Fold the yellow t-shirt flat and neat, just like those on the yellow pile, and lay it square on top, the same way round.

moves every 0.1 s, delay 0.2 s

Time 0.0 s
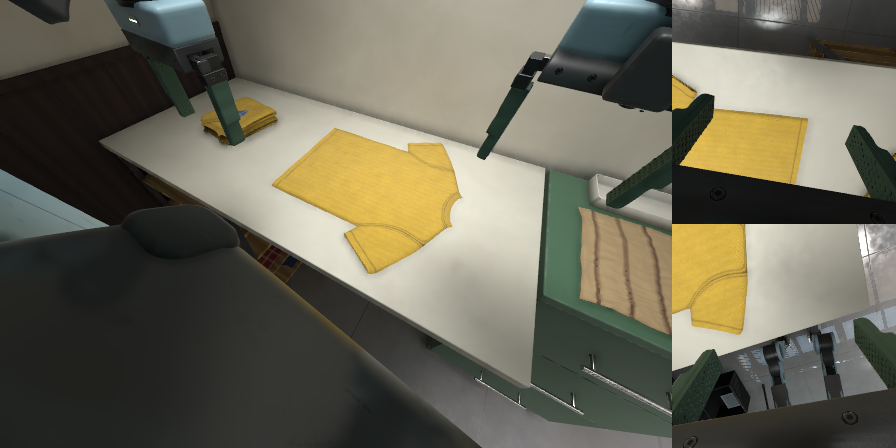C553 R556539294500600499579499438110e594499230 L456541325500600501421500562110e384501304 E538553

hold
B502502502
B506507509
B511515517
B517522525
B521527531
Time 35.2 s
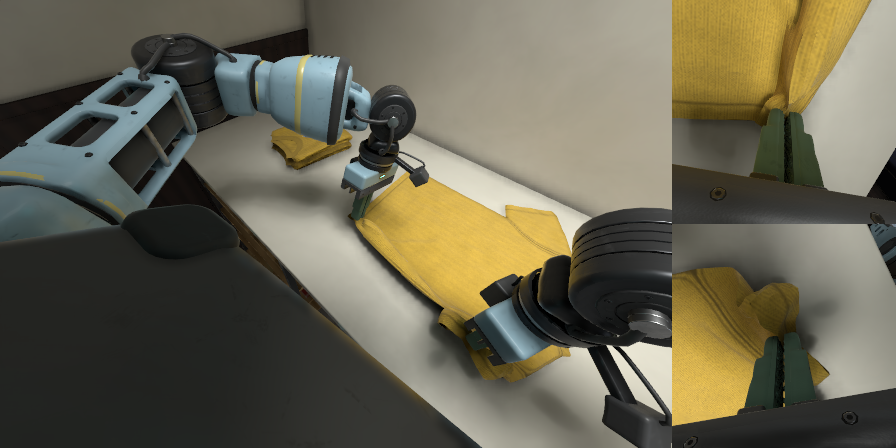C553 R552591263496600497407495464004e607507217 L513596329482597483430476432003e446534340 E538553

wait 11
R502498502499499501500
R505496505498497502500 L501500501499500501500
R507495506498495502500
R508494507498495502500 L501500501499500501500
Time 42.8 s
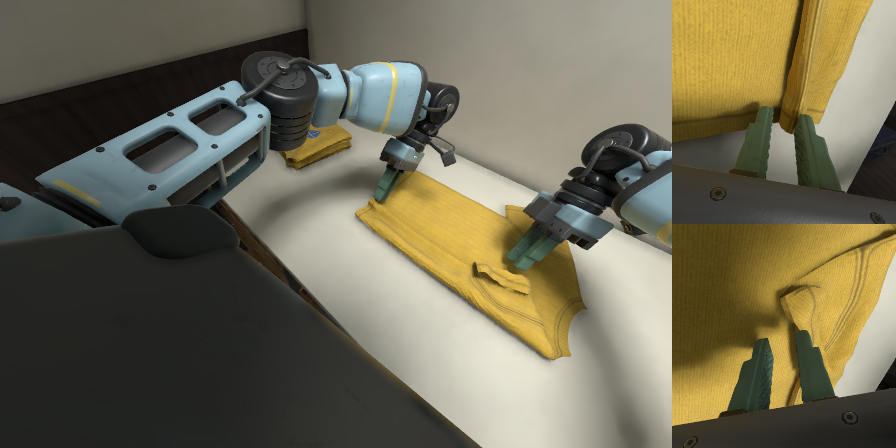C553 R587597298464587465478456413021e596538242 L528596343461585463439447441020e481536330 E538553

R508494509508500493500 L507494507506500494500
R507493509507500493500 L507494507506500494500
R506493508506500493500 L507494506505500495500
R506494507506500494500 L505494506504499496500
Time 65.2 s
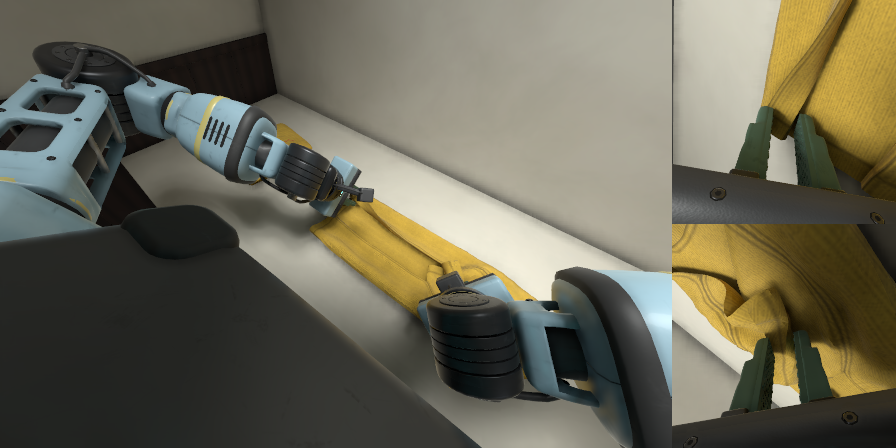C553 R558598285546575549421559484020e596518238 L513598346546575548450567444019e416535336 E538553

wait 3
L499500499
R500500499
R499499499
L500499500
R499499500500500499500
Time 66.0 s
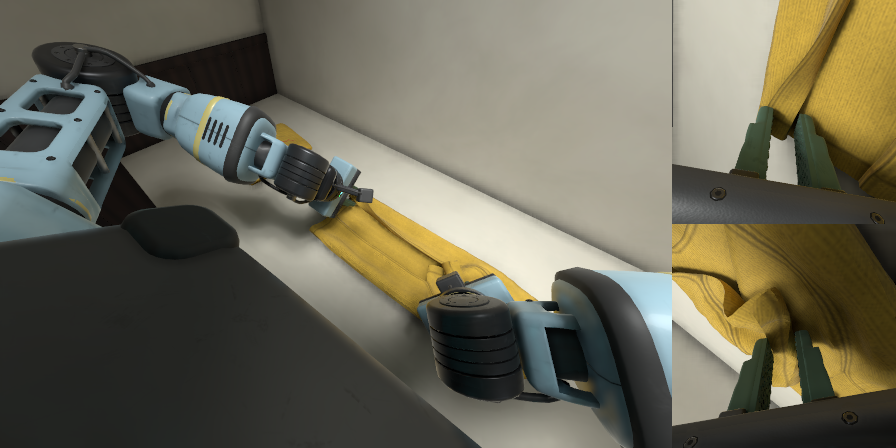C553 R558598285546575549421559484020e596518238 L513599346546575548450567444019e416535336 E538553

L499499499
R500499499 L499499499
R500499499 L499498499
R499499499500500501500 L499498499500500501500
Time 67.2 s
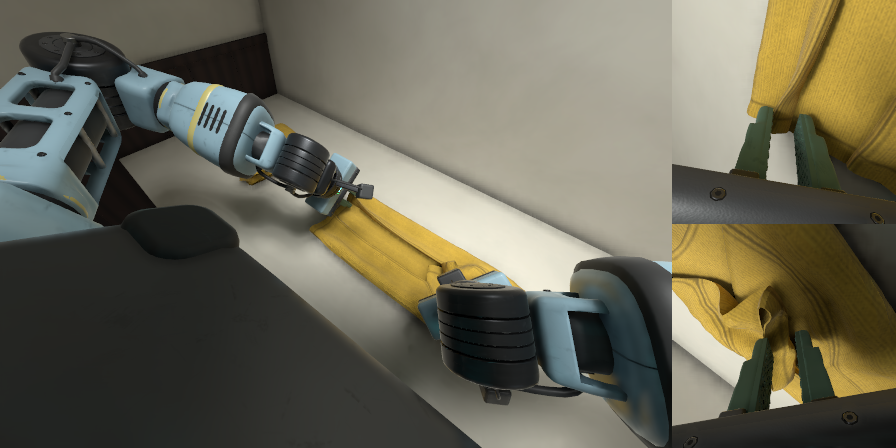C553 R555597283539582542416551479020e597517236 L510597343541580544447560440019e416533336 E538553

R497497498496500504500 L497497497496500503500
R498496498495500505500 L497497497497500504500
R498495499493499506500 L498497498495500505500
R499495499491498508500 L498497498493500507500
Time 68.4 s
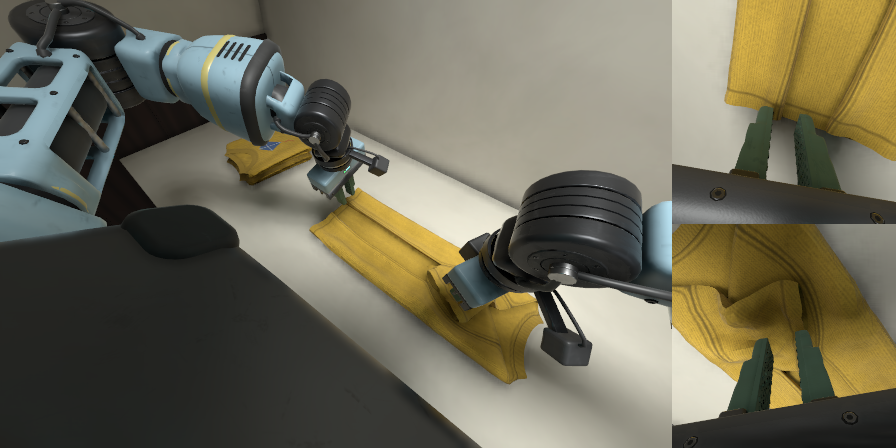C553 R554589282510599511408513462020e605517227 L507592340518596519435527428019e421525337 E538553

R504492501493499506500e501499498 L499494499494500505500
R503492501494498505500 L499494499495500505500e509492500
R503492501494498505500 L499494499496500505500
R503493501495499504500 L499494499496500504500
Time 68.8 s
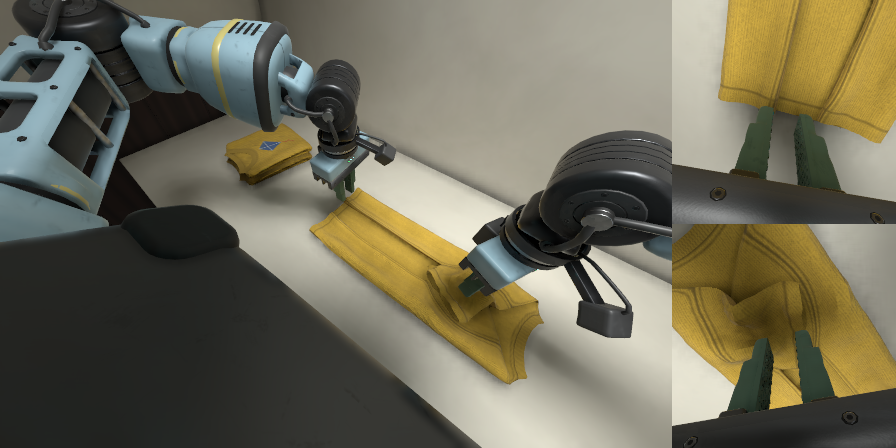C553 R556585282499600500409499459020e606517225 L507588339510599510434515427019e424523337 E538553

hold
R500499500499500501500
hold
hold
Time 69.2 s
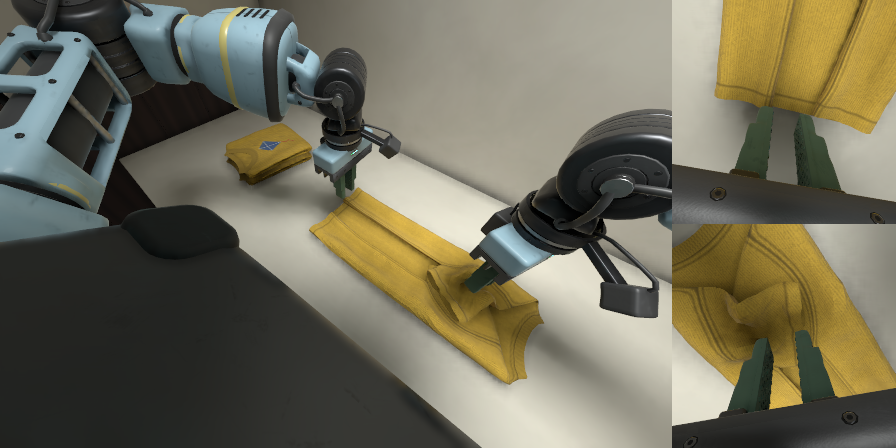C553 R556583282494600494409492458020e607518225 L506586339506600506433508426019e427521337 E538553

hold
hold
hold
R500501500
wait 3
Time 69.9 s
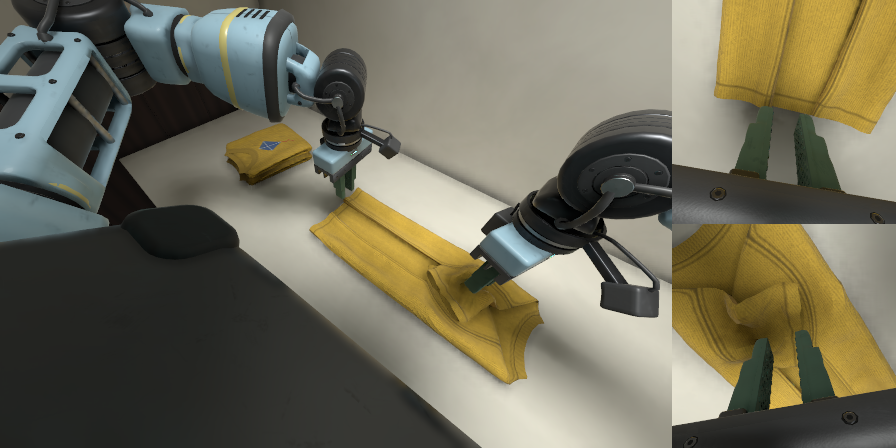C553 R556583282494600494409492458020e607518225 L506587339506600506433508426019e427521337 E538553

R503500501500497499506
R505500502501493499500
R506501503501491500500
R506501504501490500500
R507501504501489499500
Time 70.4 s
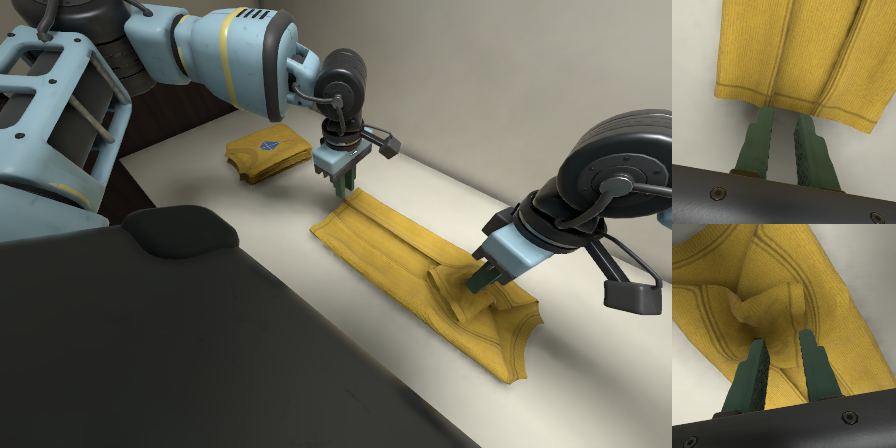C553 R557583282495600494412493454026e607518225 L506587339506600506433508426019e427521337 E538553

R507501504501488499500
R507501504501487500500
R508501504501486500500
R508501504502486499500
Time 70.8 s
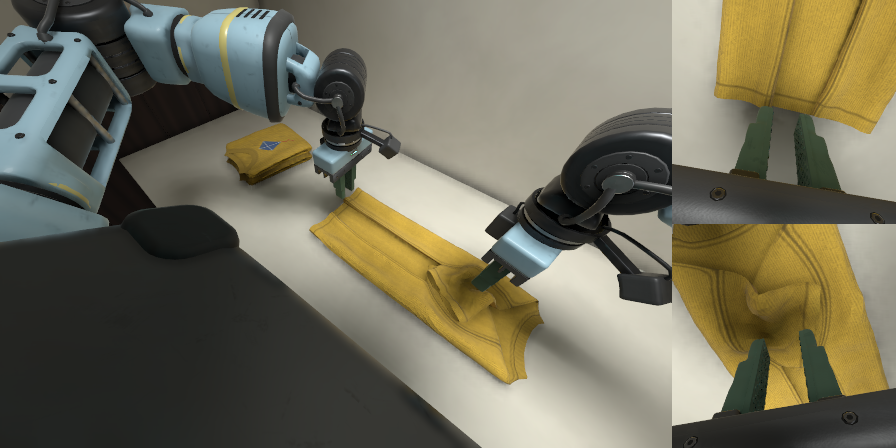C553 R560584284497600494421494439026e607519225 L506587339506600506433508426019e427521337 E538553

R508502504502486499500
R508502504501485499500
R508503504501484499500
R508503504502484500500
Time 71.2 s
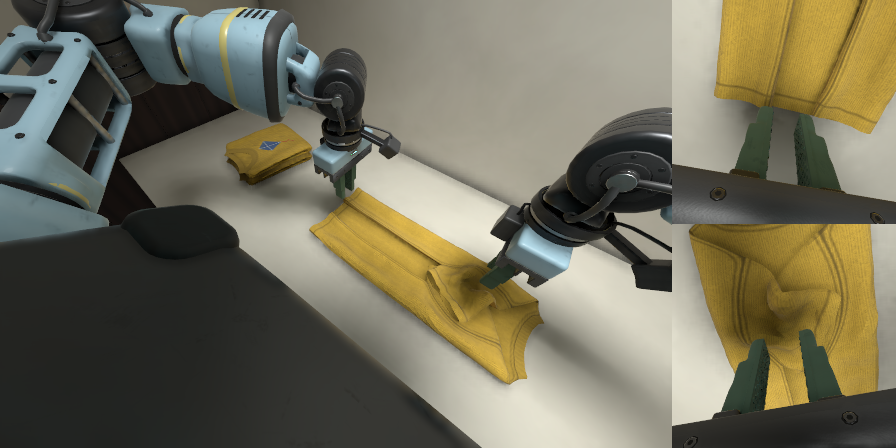C553 R564584286498600496436496424026e608521225 L506587339506600506433508426019e427521337 E538553

R508503504502483500500
R507502504502483499500e502500497
R506503503501483499500e501499498
R506503503501484498500
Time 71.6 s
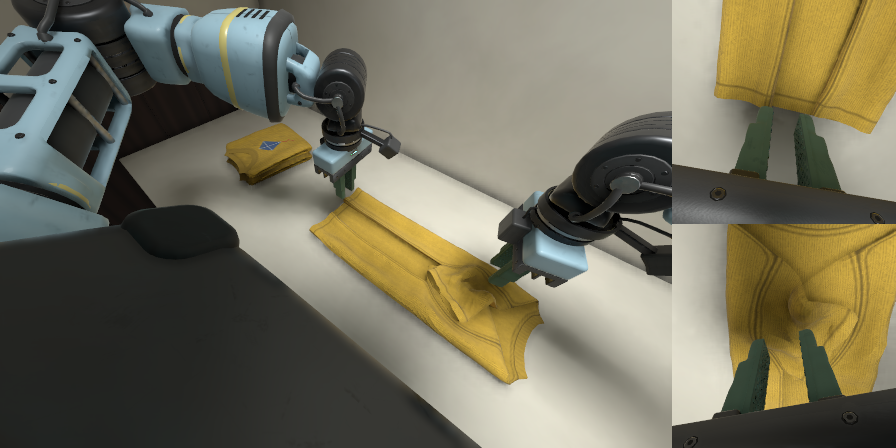C553 R567586288499600498457498410026e609523224 L506587339506600506433508426019e427521337 E538553

R506503503502484498500
R507503503502484497500
R507504502501485497500
R506505502501486496500
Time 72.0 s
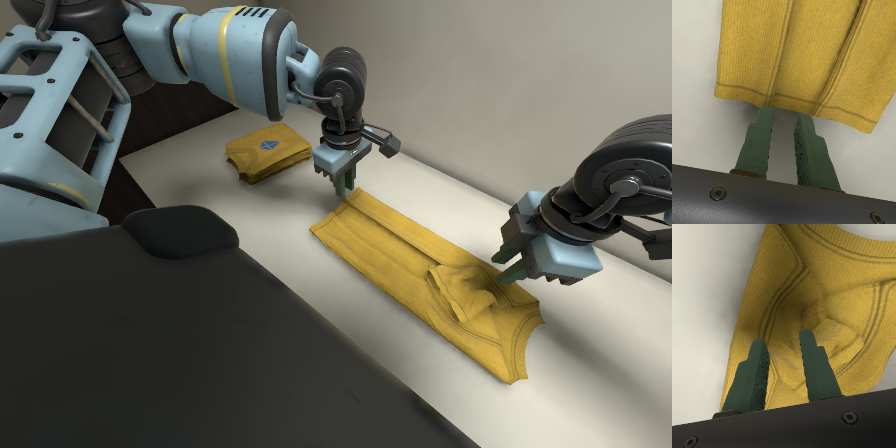C553 R570586289502600501481501402026e609523223 L506586339506600506433508426019e427521337 E538553

R505505502502486496500
R505505503502486496500
R506505502502486496500
R505506502501487497500
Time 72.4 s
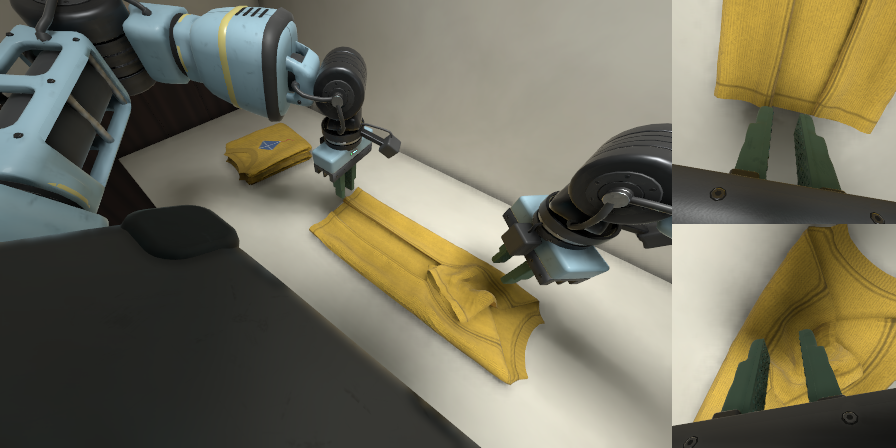C553 R573588290507600504504504400026e610524223 L506586339506600506433508426019e427521337 E538553

R504506502501487497500
R504505502502488497500
R504505502502488497500
R503505501501489497500
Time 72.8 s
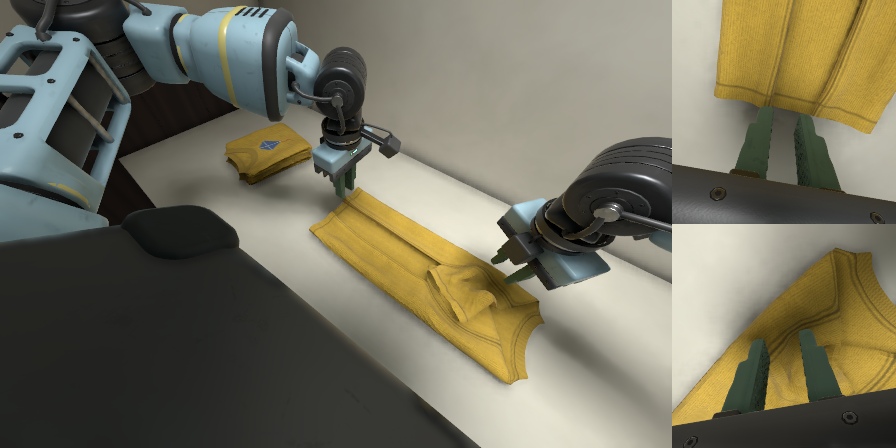C553 R575591291510599508525505403026e610525223 L506586339506600506433508426019e427521337 E538553

R502505501501490497500
R502504502501490497500e501498499
R502504501501491498500e500498499
R502504501501492498500
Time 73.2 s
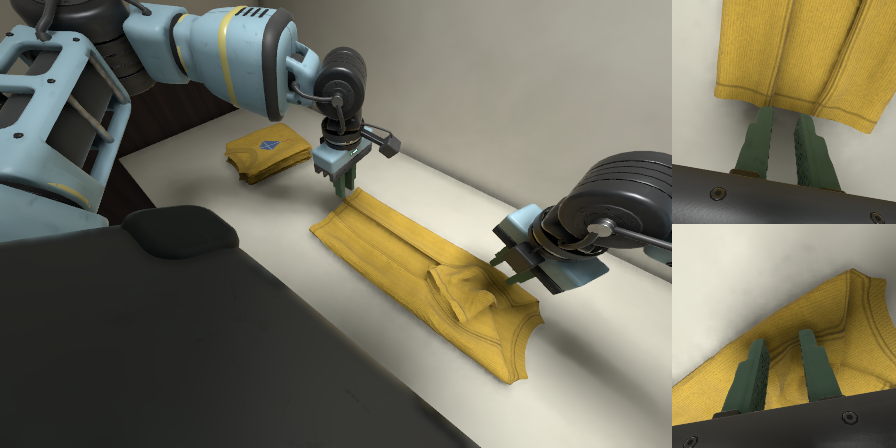C553 R576593292513598512541506409026e611526222 L506586339506600506433508426019e427521337 E538553

R501504500501493498500
hold
hold
hold
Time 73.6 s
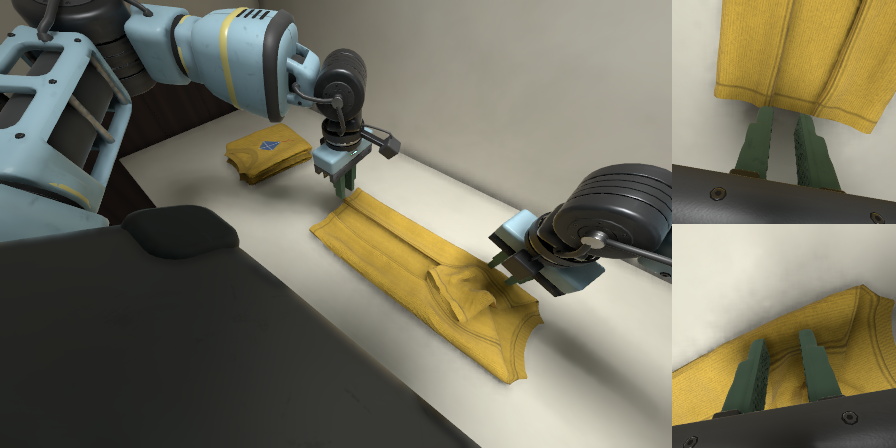C553 R577595292515598515553505415026e611526221 L506587339506600506433508426019e427521337 E538553

R501502500
R501503500
R500504500
R499505500
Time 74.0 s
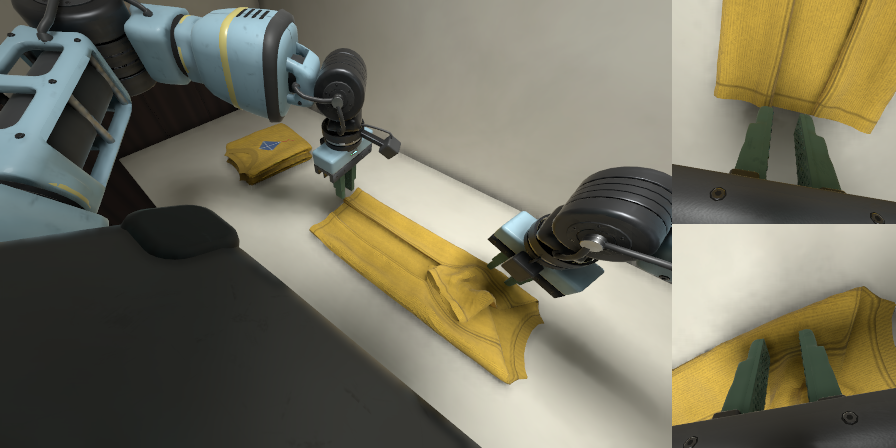C553 R577596292515598515553505415026e612527221 L506587339506600506433508426019e427521337 E538553

R499505499
R499505499
R499504498
R498504498
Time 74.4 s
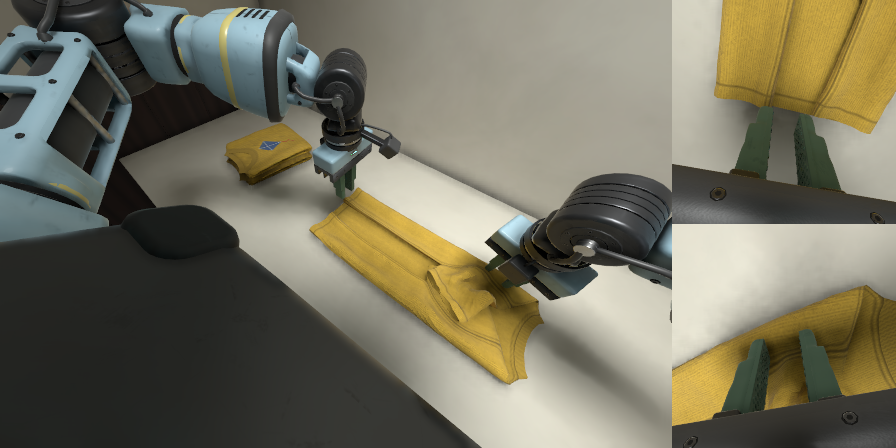C553 R577598292515598515553505415026e612528221 L506587339506600506433508426019e427521337 E538553

R498503498
R498502498
R497501497
R496501496
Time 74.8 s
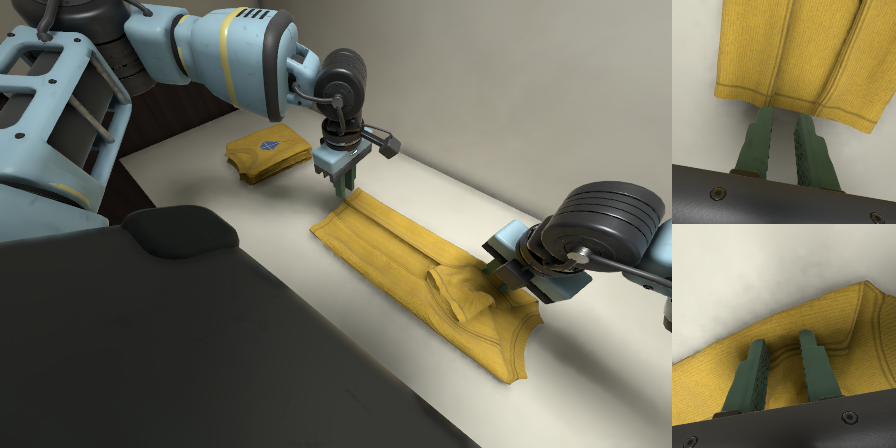C553 R576599291515598515553505415026e612528221 L506587339506600506433508426019e427521337 E538553

R495501495
R493501494
R492500493
R492500493
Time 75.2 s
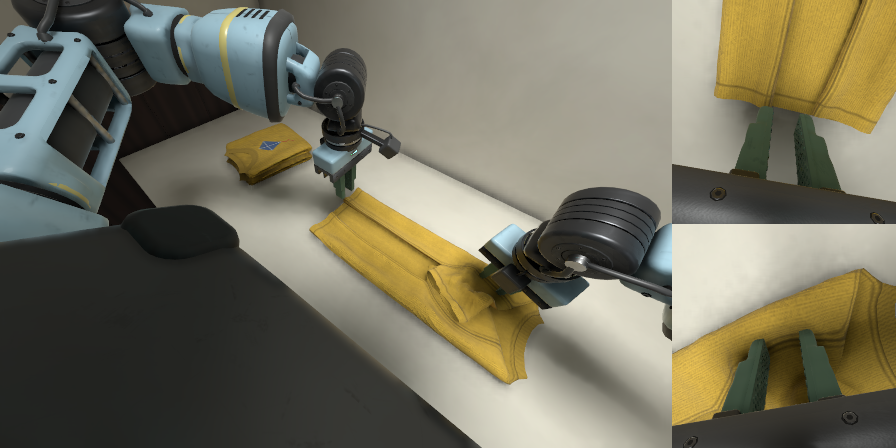C553 R574600289515598515553505415026e612529221 L506587339506600506433508426019e427521337 E538553

R491500493500500501500
R490501492
R489501491
R488501490
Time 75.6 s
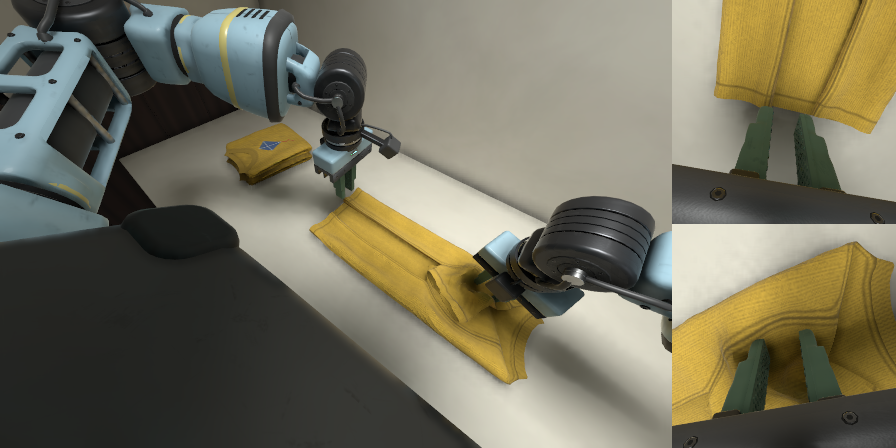C553 R571600286514598515553506415026e612529221 L506587339506600506433508426019e427521337 E538553

R487500490
R487500490
R488500491e498497503
R488500491e497497504
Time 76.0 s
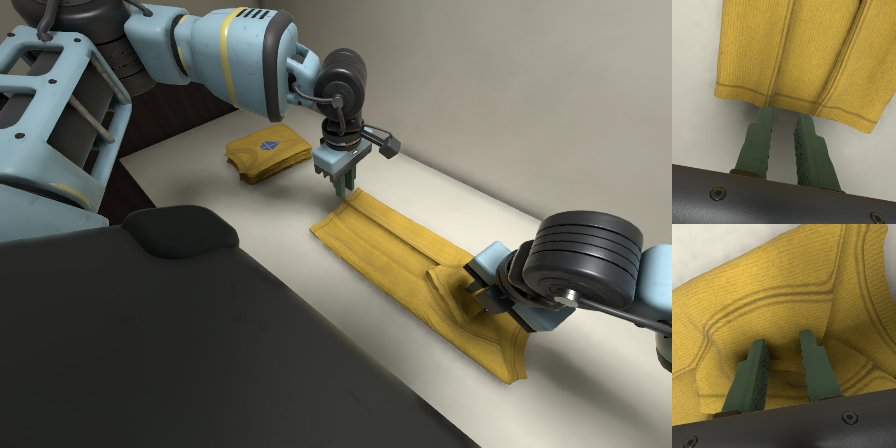C553 R565600282514598516553506415026e612529221 L506587339506600506433508426019e427521337 E538553

R488500491e497497503
R489499491
R490501491
R491502492
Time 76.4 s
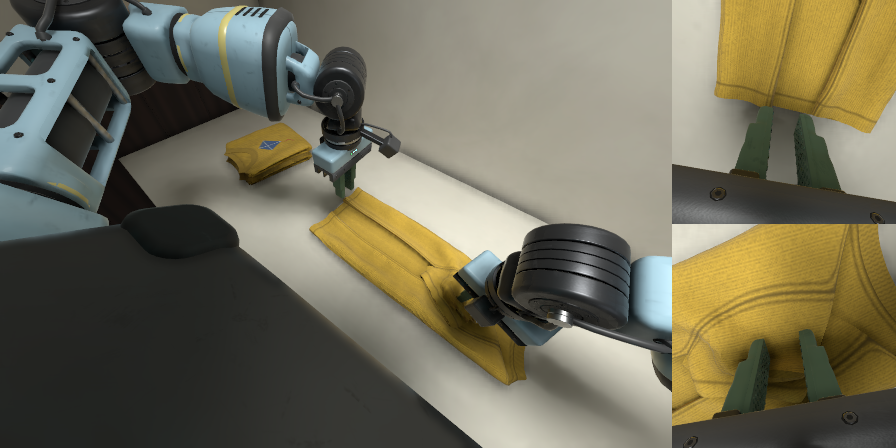C553 R560601278514598516553506415026e611529223 L506587339506600506433509426019e427522337 E538553

R491499494
R492499495
R494498495
R494496495
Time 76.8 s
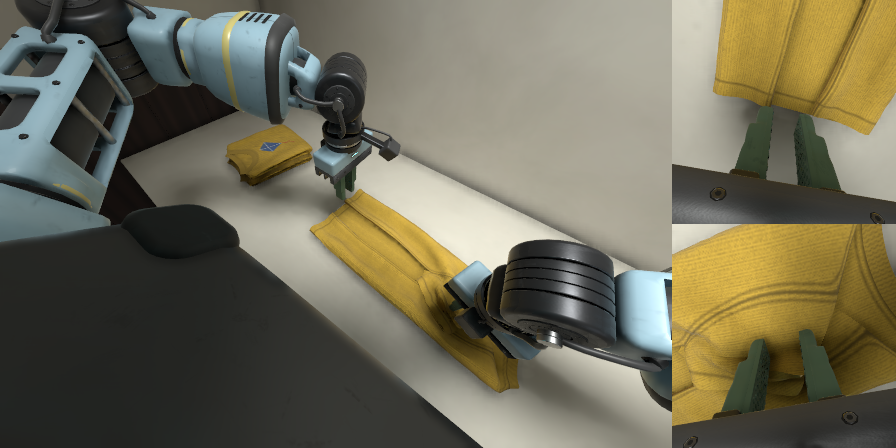C553 R556601275514598516553506415026e610528224 L506588339506600506433508426019e427521337 E538553

R495495496
R495495497
R496494497
R497494497
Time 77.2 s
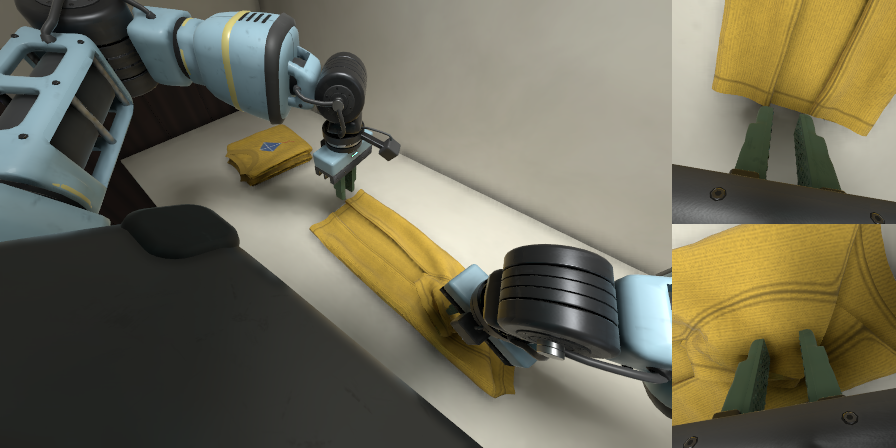C553 R554600273514598516553506415026e610528225 L506588339506600506433508426019e427521337 E538553

R497495498
R498496499
R499497499
hold
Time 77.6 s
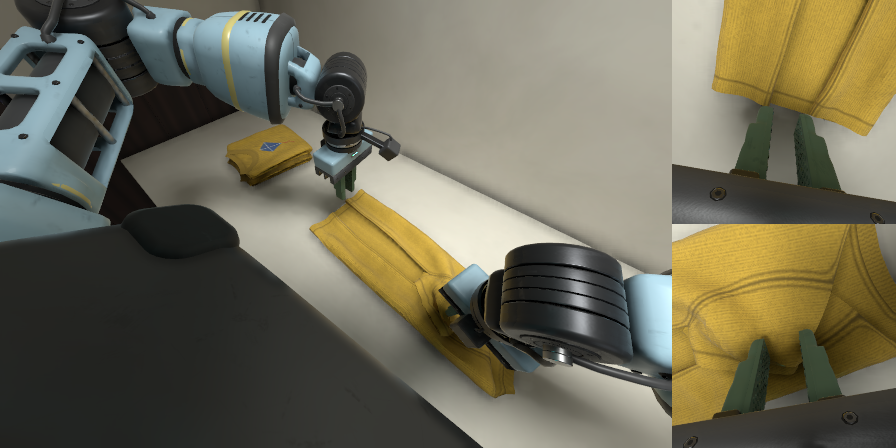C553 R552597272514598516553506415026e609526225 L506588339506600506433508426019e427521337 E538553

R500500500
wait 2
R500498501499503501500
R501496501499506501500
R501495501500508501500
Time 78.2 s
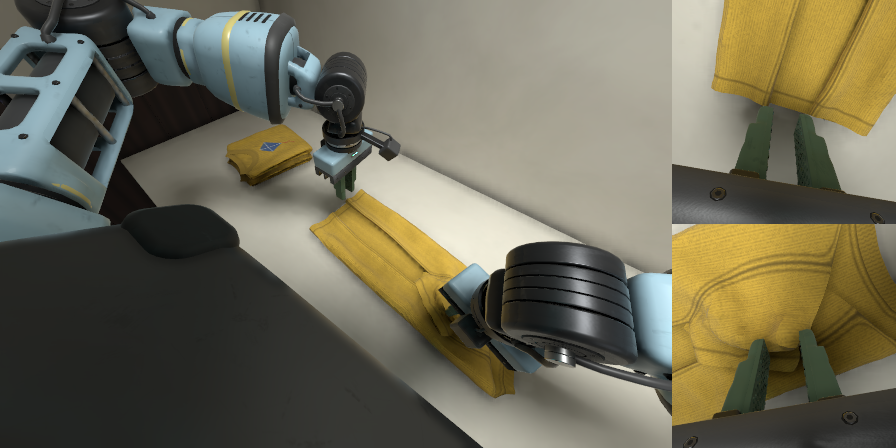C553 R552597272514598516553506415026e609526225 L506588339506600506433508426019e427521337 E538553

R501494502500509502500
R501493502500510503500
R502493502500511503500
R502493503500511502500
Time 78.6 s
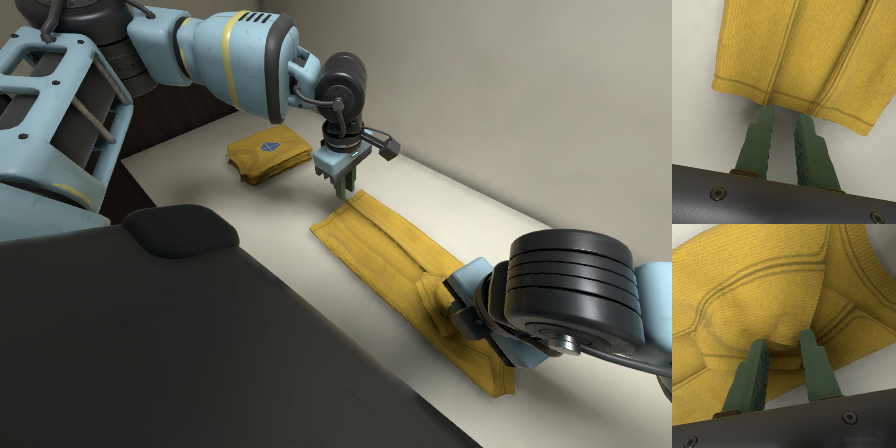C553 R552594272514598513543506410026e609525225 L506588339506600506433508426019e427521337 E538553

R502493503500512502500
R502492503500513503500
R503492504500513503500
R503493504500513503500
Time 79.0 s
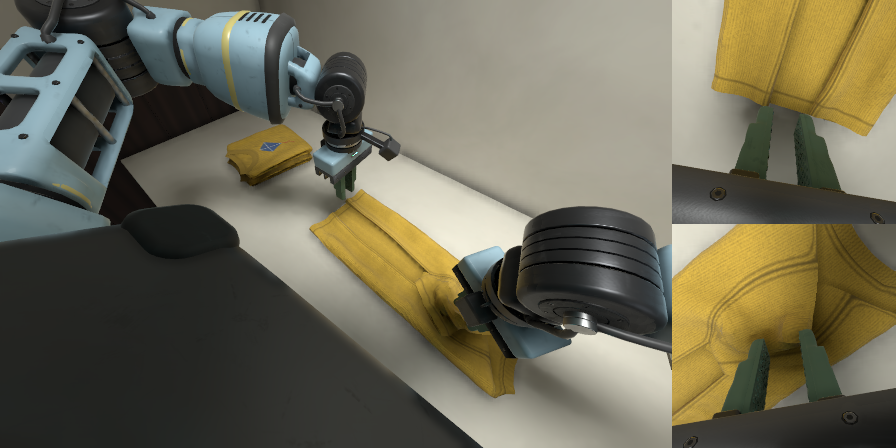C553 R553591273512599511526508404026e609525224 L506588339506600506433508426019e427521337 E538553

R503493504500514503500
R503493505500515503500e500496499
R503493504500515503500e500494498
R504494505500515503500
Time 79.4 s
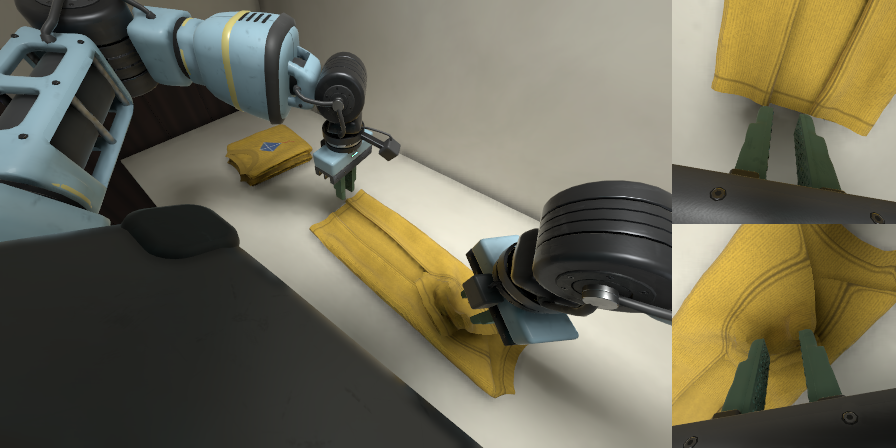C553 R554588275509599509505508400026e610524223 L506588339506600506433508426019e427521337 E538553

R504495505499515503500
R504493505499516502500
R504494505499517502500
R505495506499516502500
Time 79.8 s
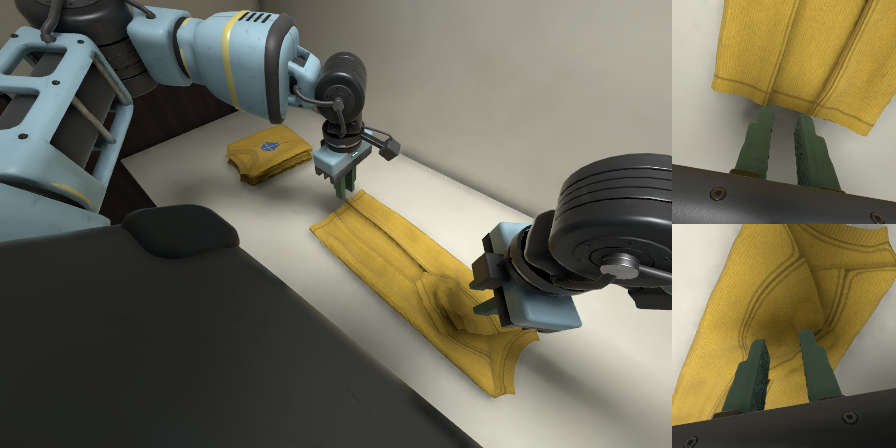C553 R556585277507600506482507402026e610522223 L506588339506600506433508426019e427521337 E538553

R505495506499516502500
R505495506500516502500
R504496506500515502500
R505496506499515502500
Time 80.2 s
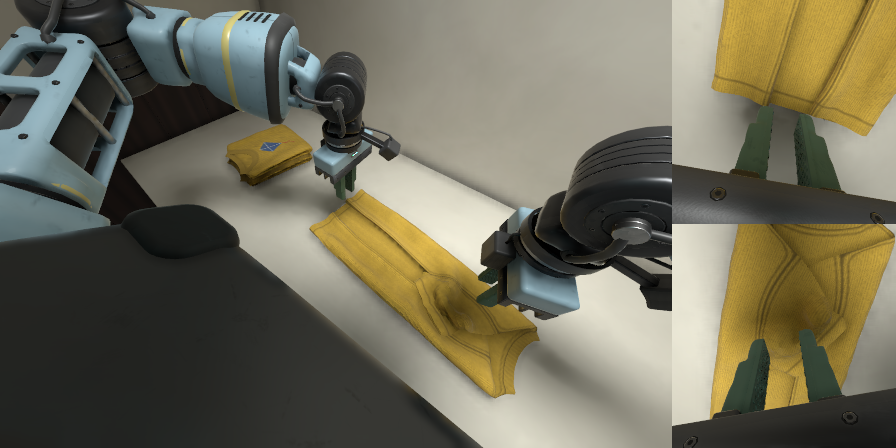C553 R558583280505600503457505410026e609522223 L506588339506600506433508426019e427521337 E538553

R505496506499514501500
R505497506499513501500
R504497505499512502500e499496500
R504498505499511502500
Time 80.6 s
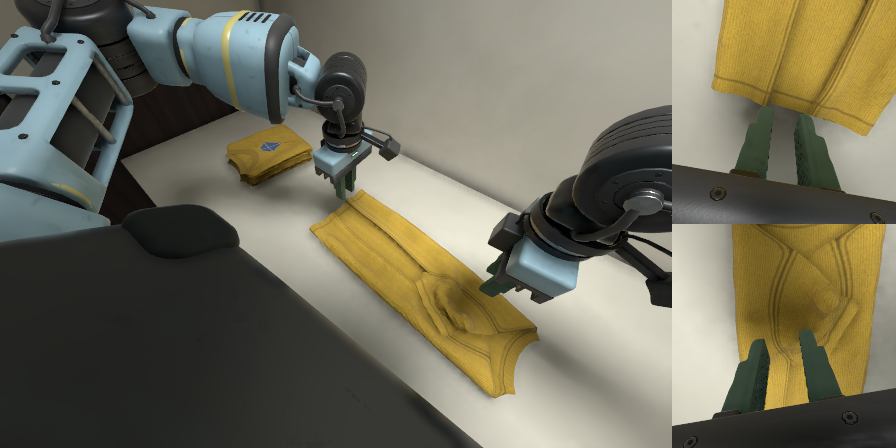C553 R560581282503600501438503422026e609522224 L506588339506600506433508426019e427521337 E538553

R504498505500511501500
R503499504500510501500
R503498504500508501500
hold
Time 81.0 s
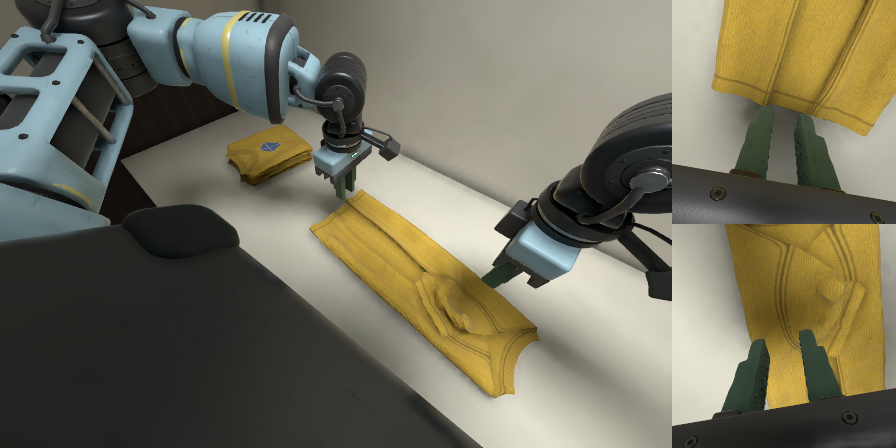C553 R562580284501600500425500434026e609521224 L506588339506600506433508426019e427521337 E538553

hold
hold
R496505495500502500514
R491510490500504500500
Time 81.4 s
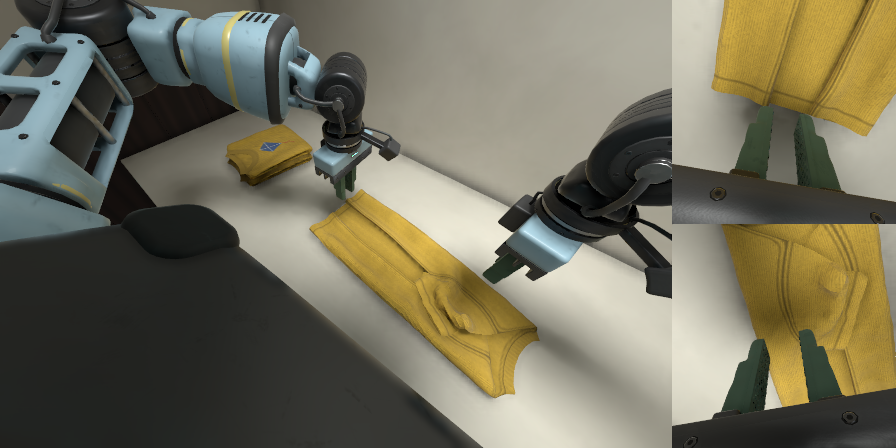C553 R563579285500600500420500440026e609521224 L506588339506600506433508426019e427521337 E538553

R489513486500504500500
R487514485500505500500
R487515485500506500500
R488515485500507500500
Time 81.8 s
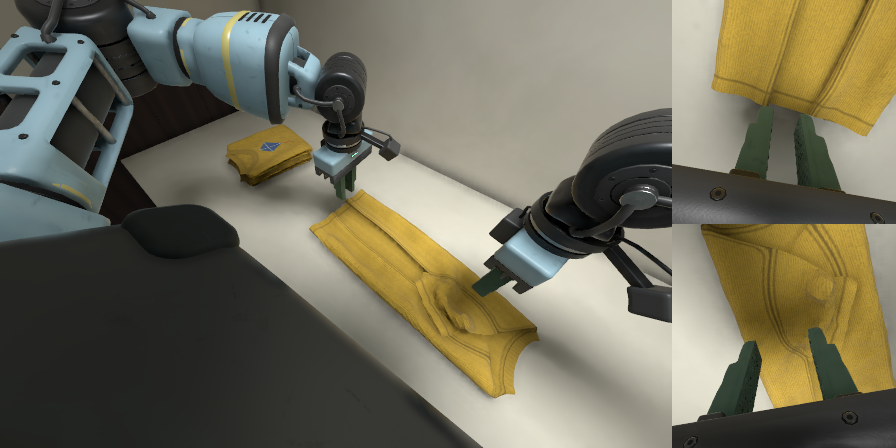C553 R560583282500600500418500443040e609522223 L506588339506600506433508426019e427521337 E538553

R490515487499507500500
R493515491500506500500
R495514494500504500500e499503502
R497512496
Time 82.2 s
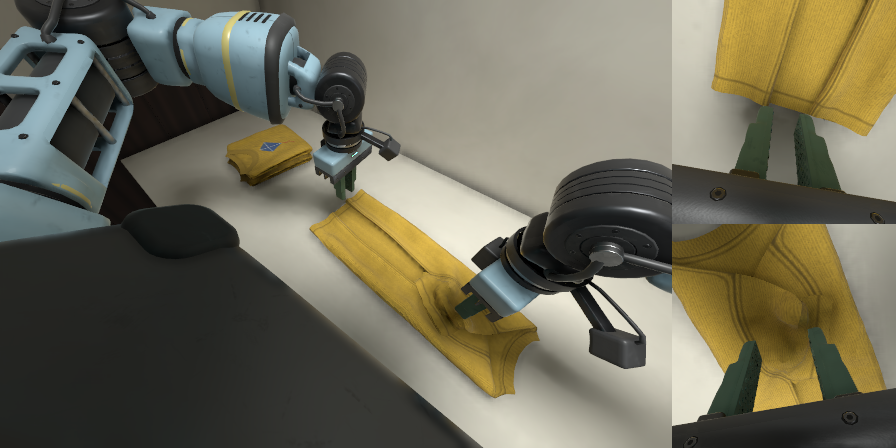C553 R554590275500600500412500452040e610524223 L506588339506600506433508426019e427521337 E538553

R497510497
R498510497
R499509498
R499507499
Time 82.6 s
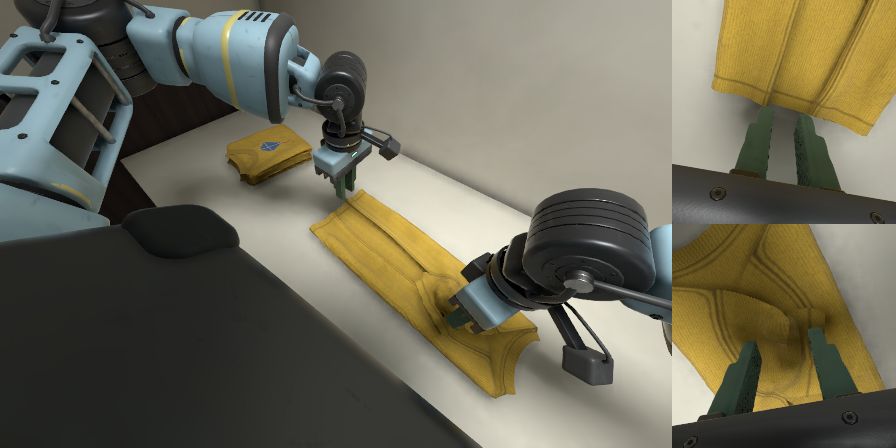C553 R553595273500600500411500455040e610526224 L506587339506600506433508426019e427521337 E538553

R499505499
R500504500
hold
hold
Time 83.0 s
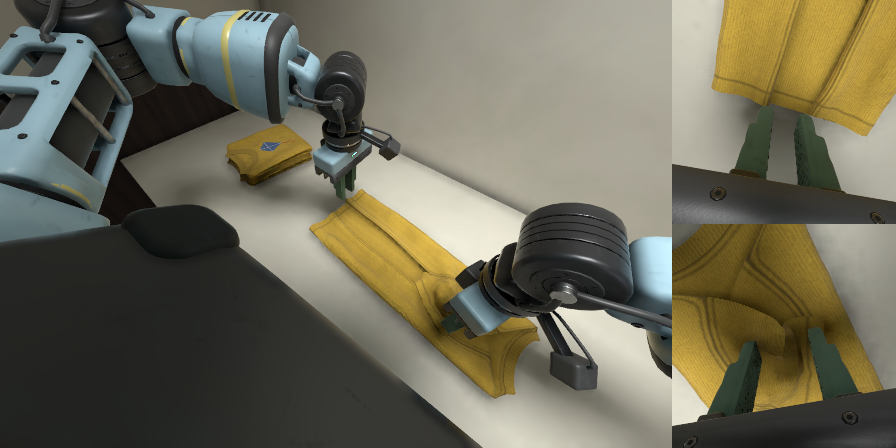C553 R552598273500600500411500455040e610528224 L506587339506600506433508426019e427521337 E538553

hold
R499503500
R499506501
R499507502
R499506502501500501500
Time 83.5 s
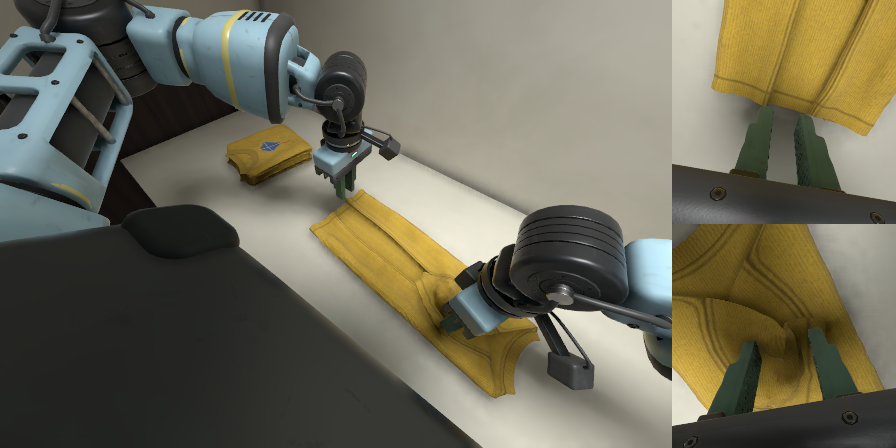C553 R552599273500600500411500455040e610528225 L506587339506600506433508426019e427521337 E538553

R499504501
hold
hold
hold
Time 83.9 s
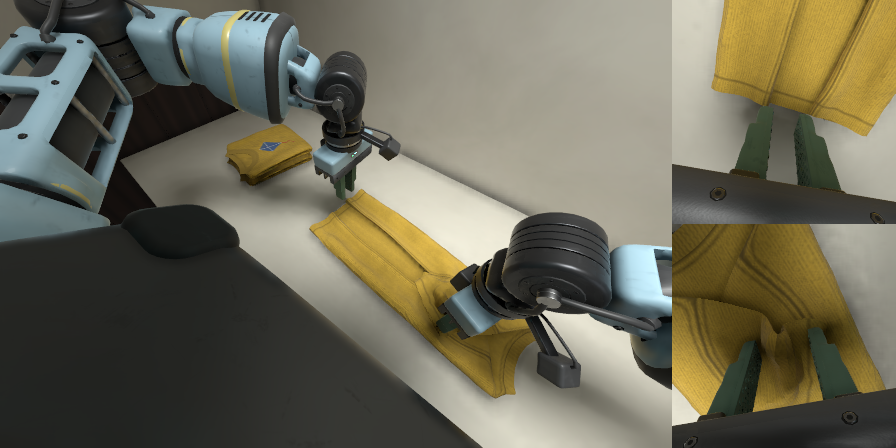C553 R552602273500600500411500455040e610530225 L506587339506600506433508426019e427521337 E538553

hold
R500501500
hold
R500502500
hold
R500502500
hold
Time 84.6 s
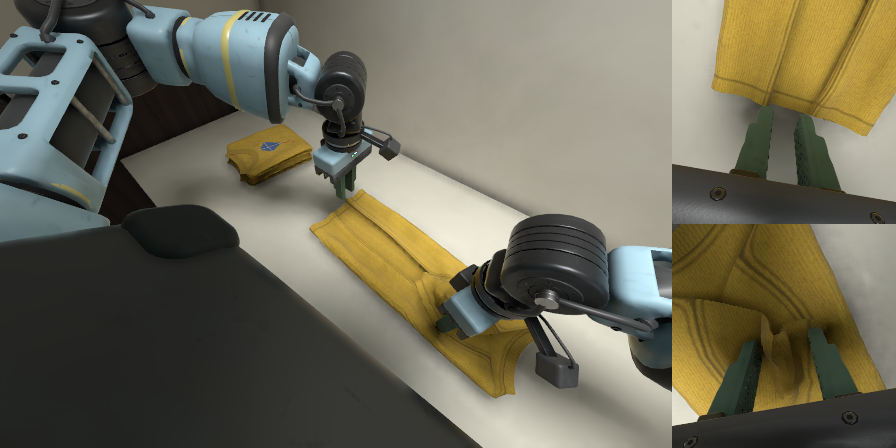C553 R552602273500600501411500455040e610530225 L506587339506600506433508426019e427521337 E538553

R500502500
hold
R500502500
hold
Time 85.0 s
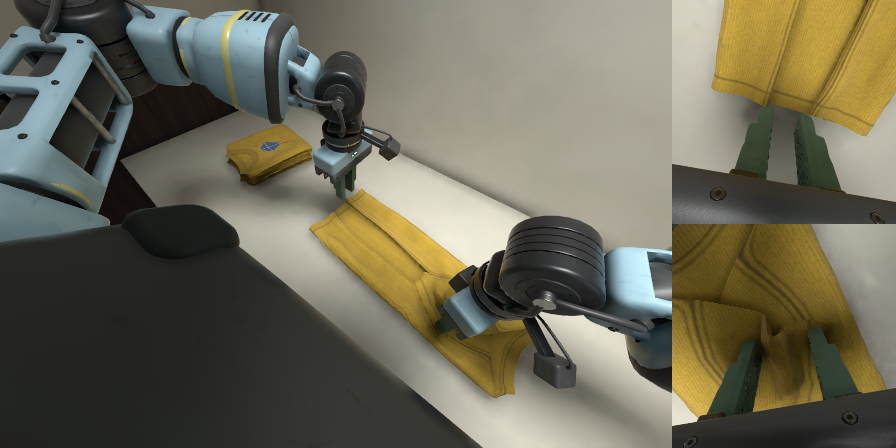C553 R552603273500600501411500455040e610531225 L506587339506600506433508426019e427521337 E538553

R500502500
hold
hold
hold
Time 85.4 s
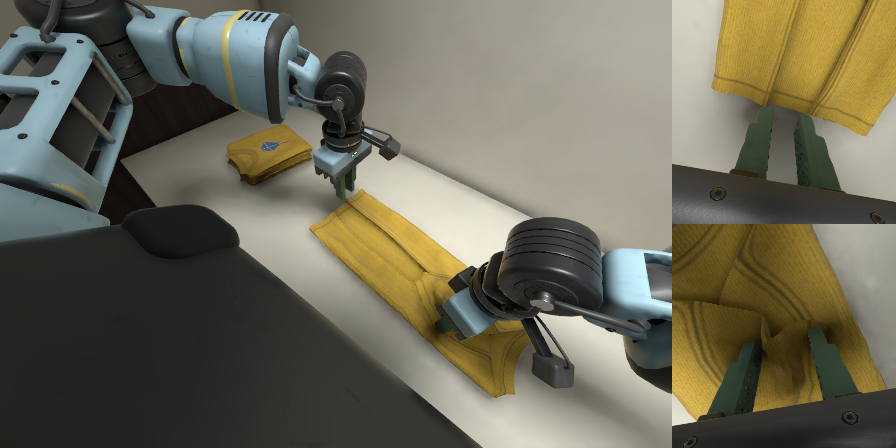C553 R552603273500600501411500455040e610531225 L506587339506600506433508426019e427521337 E538553

R502501501500500500532
R506501502
R508501503
R508501504
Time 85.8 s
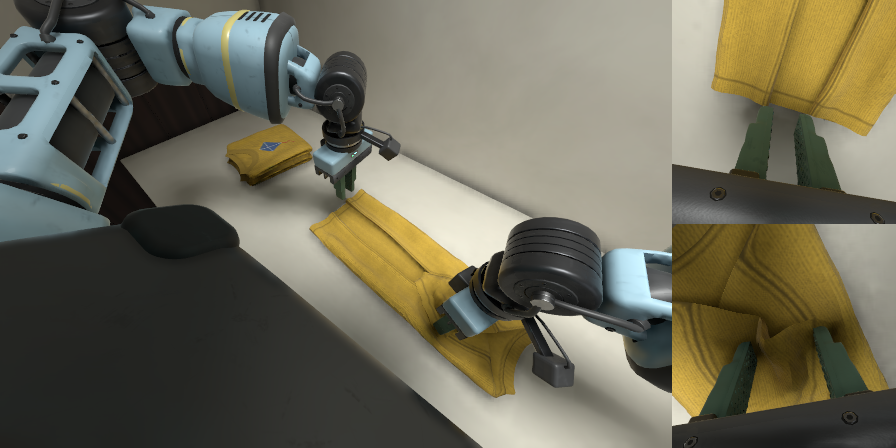C553 R552604274500600501411500455056e610531225 L506587339506600506433508426019e427521337 E538553

R506500503
hold
R501501501
hold
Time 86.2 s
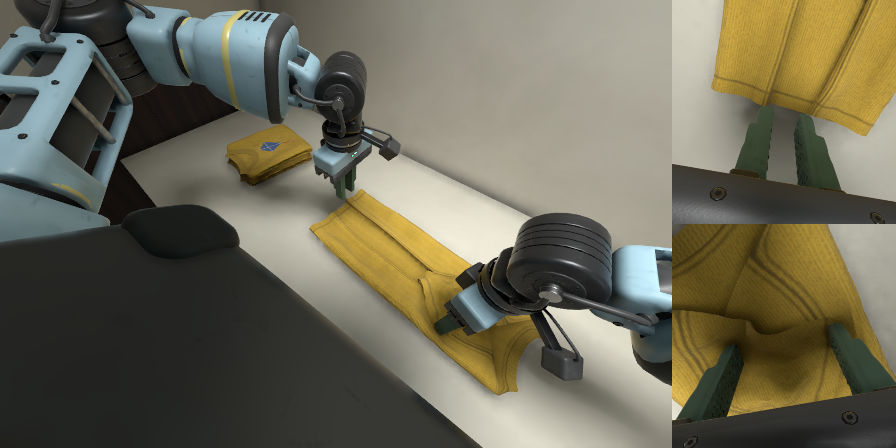C553 R555603275499600500411500455072e611532224 L506587339506600506433508426019e427521337 E538553

hold
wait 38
R501501500500500500532
R504501502
R506501503
